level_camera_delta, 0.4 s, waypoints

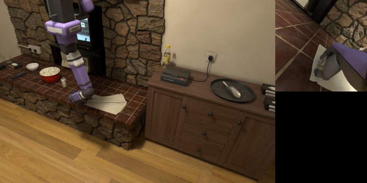R -483 1217 1597, 9 98 18, 45 -20 87, 21, tips 15 20 122, 15 75 123, 6 36 87, -9 32 79, -18 32 70. Base. Camera 1241, 2 56 83, 100 -3 0

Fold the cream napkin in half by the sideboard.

R491462507496500502501t500500500i500501500m500500500r500500499l500500501 B500500500
